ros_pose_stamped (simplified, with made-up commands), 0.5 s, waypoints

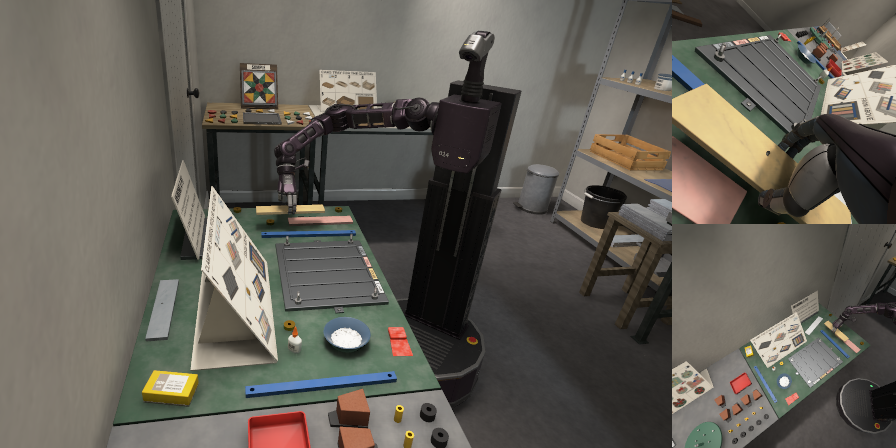R 435 -445 80, 0 0 -100, 71 70 -1, 44, tips 13 12 105, 20 68 105, 6 69 105, -9 35 47, -18 35 43. Base. Camera 1561 434 765, -76 -46 -46, -55 83 7
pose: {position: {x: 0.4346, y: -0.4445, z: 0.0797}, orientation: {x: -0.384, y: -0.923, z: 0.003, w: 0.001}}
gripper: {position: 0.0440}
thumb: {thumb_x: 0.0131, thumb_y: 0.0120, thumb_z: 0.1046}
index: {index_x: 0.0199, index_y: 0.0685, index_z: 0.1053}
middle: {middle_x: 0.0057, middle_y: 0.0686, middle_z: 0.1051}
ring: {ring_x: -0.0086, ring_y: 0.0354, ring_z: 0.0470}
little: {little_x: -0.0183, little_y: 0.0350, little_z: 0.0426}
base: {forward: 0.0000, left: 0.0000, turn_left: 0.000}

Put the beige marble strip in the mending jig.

pose: {position: {x: 0.5362, y: -0.2789, z: 0.0829}, orientation: {x: -0.384, y: -0.923, z: 0.000, w: -0.001}}
gripper: {position: 0.0295}
thumb: {thumb_x: 0.0160, thumb_y: 0.0451, thumb_z: 0.0944}
index: {index_x: 0.0183, index_y: 0.0504, index_z: 0.1023}
middle: {middle_x: 0.0051, middle_y: 0.0522, middle_z: 0.1010}
ring: {ring_x: -0.0089, ring_y: 0.0356, ring_z: 0.0468}
little: {little_x: -0.0180, little_y: 0.0351, little_z: 0.0424}
base: {forward: 0.0000, left: -0.0001, turn_left: 0.000}
